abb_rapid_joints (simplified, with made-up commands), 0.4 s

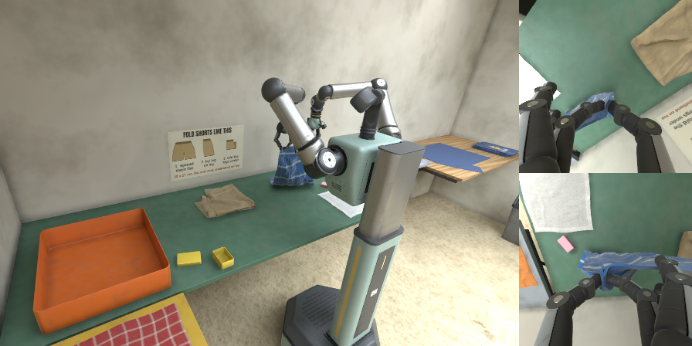R joints 142 21 -116 106 -72 44 81, 471 -97 339, 0 0 -100, 1 100 0, 2, tips 0 -13 143, 23 78 145, 0 7 143, -23 83 144. L joints 143 23 -119 108 -71 44 34, 472 112 334, 0 1 -100, 72 69 1, 0, tips 0 10 144, 23 -77 146, 0 -8 145, -23 -77 145. Torso joints 698. Base. Camera -651 1030 830, 75 -52 -42, -54 -84 7
T_ROB_R: MoveAbsJ [142.3,21.4,-116.5,106.3,-72.2,44.2,81.1], v10, fine, tool0;
T_ROB_R: g_MoveTo 2.0;
T_ROB_R: Set_thumb [0.0,-12.9,143.3];
T_ROB_R: Set_index [23.0,78.1,144.8];
T_ROB_R: Set_middle [0.0,6.9,142.9];
T_ROB_R: Set_ring [-23.0,83.2,143.6];
T_ROB_L: MoveAbsJ [143.3,22.7,-118.8,107.8,-71.1,43.8,33.7], v10, fine, tool0;
T_ROB_L: g_MoveTo 0.2;
T_ROB_L: Set_thumb [0.0,10.3,143.7];
T_ROB_L: Set_index [23.0,-77.5,145.5];
T_ROB_L: Set_middle [0.0,-7.6,144.6];
T_ROB_L: Set_ring [-23.0,-77.1,145.5];
Set_torso [698.4];
Set_base [0.0,0.0,0.0];

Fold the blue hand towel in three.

T_ROB_R: MoveAbsJ [142.3,21.3,-116.5,106.3,-72.3,44.3,81.0], v150, fine, tool0;
T_ROB_R: g_MoveTo 0.0;
T_ROB_R: Set_thumb [0.0,6.6,133.8];
T_ROB_R: Set_index [23.0,78.1,144.6];
T_ROB_R: Set_middle [0.0,-18.4,128.4];
T_ROB_R: Set_ring [-23.0,87.9,139.7];
T_ROB_L: MoveAbsJ [143.3,22.7,-118.6,107.6,-71.4,43.9,33.5], v150, fine, tool0;
T_ROB_L: g_MoveTo 0.0;
T_ROB_L: Set_thumb [0.0,1.4,139.7];
T_ROB_L: Set_index [23.0,-77.4,145.7];
T_ROB_L: Set_middle [0.0,4.9,138.8];
T_ROB_L: Set_ring [-23.0,-77.2,145.6];
Set_torso [741.8];
Set_base [0.0,0.1,0.0];
